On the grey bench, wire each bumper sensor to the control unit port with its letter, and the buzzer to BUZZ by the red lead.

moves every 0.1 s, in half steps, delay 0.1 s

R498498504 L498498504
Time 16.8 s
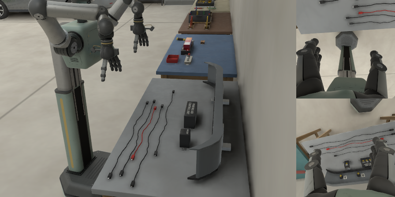C525 R443641622501600500535500594126t500425645i523574647m500574647r477574647e368557624 L479636722499600500465500406126t500576645i523426647m500426647r477426647e473554799

Li500498499r500498499
Li500490495r500490495
R499498503 L499500503i500486493r500486493
Li500481489r500481489
Li500485491r500485491
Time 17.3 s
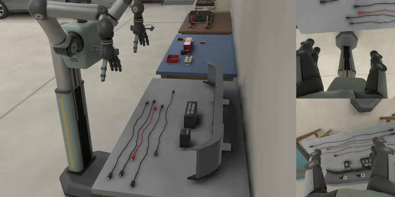C525 R443641622501600500535500594126t500425645i523574647m500574647r477574647e368557624 L479636722499600501465500406126t500576645i523415641m500426647r477415641e473554799

Li500488492r500488492
Li500491493r500491493
hold
hold
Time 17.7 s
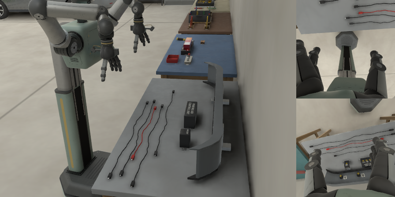C525 R443641622501600500535500594126t500425645i523574647m500574647r477574647e368557624 L479637722499600501465500406126t500576645i523400631m500426647r477400631e473554799

Ri500503499r500503499
Ri500511495r500511495
Ri500520489r500520489
Ri500519489r500519489
Ri500516489r500516489
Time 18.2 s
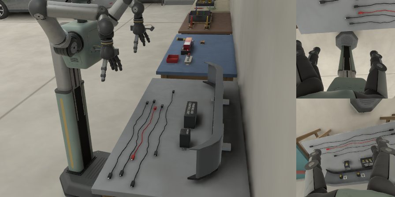C525 R443641622501600500535500594126t500425645i523588640m500574647r477588640e368557624 L479637722499600501465500406126t500576645i523398629m500426647r477398629e473554799

Ri500511491r500511491
Ri500507494r500507494
hold
hold
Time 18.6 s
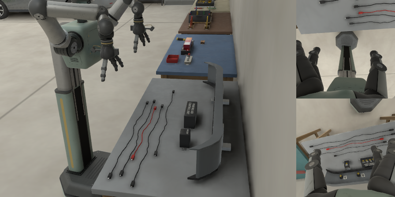C525 R443641622501600500535500594126t500424645i523601630m500574647r477601630e368557624 L479637722499600501465500406126t500576645i523398629m500426647r477398629e473554799

R498496504t500504500m500496500 L498496504t500496500m500504500
R498494504t500507500m500493500 L498494504t500493500m500507500e490492499
R498492504t500510500m500491500 Lt500490500m500510500e488490500
Rt500510500m500490500 L498496504t500490500m500510500
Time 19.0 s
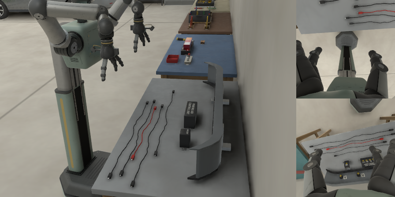C525 R443641622501600500535500594121t500430645i523602629m500568647r477602629e367557624 L479636722499600500465500406121t500570645i523398629m500432647r477398629e472553799

Rt500509500m500490500 Lt500491500m500510500
Rt500508499m500490499 Lt500492500m500510500
Rt500506499m500489499 Lt500494500m500511500
Rt500506500m500489500 Lt500494499m500511500
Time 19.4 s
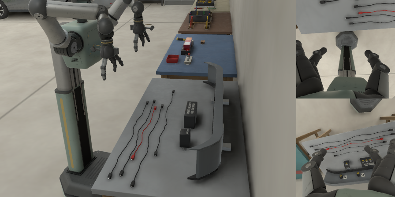C525 R443640622501600500535500594094t500441645i523602629m500553646r477602629e367557624 L479636722499600500465500406095t500559646i523398629m500447647r477398629e471552799

Rt500507500m500489500 Lt500494499m500511500
R496496505t500508500m500489500 L496498505t500493500m500511500
Rt500509500m500489500 Lt500492500m500511500
Rt500509500m500489500 Lt500491500m500512500
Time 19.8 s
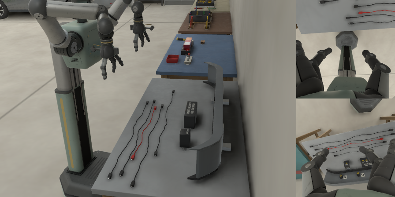C525 R443640622501600500535500594076t500448645i523602629m500542646r477602629e367557624 L479636723499600501465500406077t500553645i523398629m500458647r477398629e471552799

Rt500509500m500488500 Lt500491500m500512500
Rt500509500m500488500 Lt500491500m500512500
Rt500508500m500488500 Lt500491500m500512500
Rt500509500m500489500 Lt500491500m500511500 B502497501
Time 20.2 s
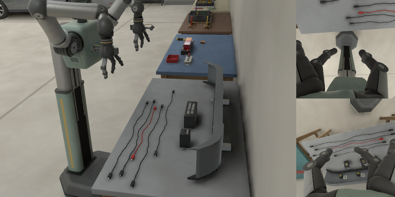C525 R443640622501600500535500594053t500457645i523602629m500528647r477602629e367557624 L479636723499600500465500406053t500543645i523398629m500472647r477398629e471552799

Rt500510500m500495500 Lt500490500m500506500 B507490503
Rt500511500m500496500 Lt500489500m500504500 B515481507
Rt500512499 Lt500488500 B523471510
Rt500512499 Lt500488500 B528463512
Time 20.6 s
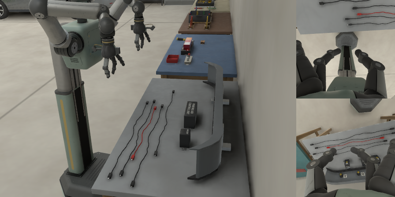C525 R447639618501600499534501594034t500468645i523602629m500520647r477602629e370557619 L481635719500600500467500406034t500532646i523398629m500481647r477398629e472552795

Rt500505499i500500501m500492498r500500501 Lt500495498m500507497 B533457514
Rt500517494i500497503m500473488r500497503 Lt500484494i500504504m500525489r500504504 B537452516
Rt500502500i500501500m500501500r500501500 L495498503t500497500i500499500m500499500r500499500 B538450517
Rt500501501i500501499m500507503r500501499 Lt500496500i500500499m500500501r500500499 B538450517
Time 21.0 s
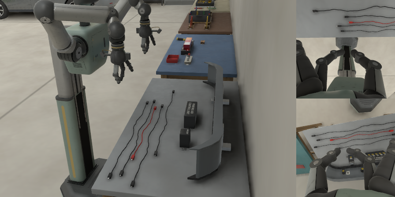C525 R460640595501600500529500596005t500481643i523601630m500504641r477601630e383557597 L490636698499600500471500404007t500519643i523399631m500495642r477399631e477552777

Rt500498502m500515505 Lt500502502m500487505 B537452517
Ri500501499m500507502r500501499 Li500498498r500498498 B535456516
Ri500503497r500503497 Li500498498r500498498 B531461514
B526466511
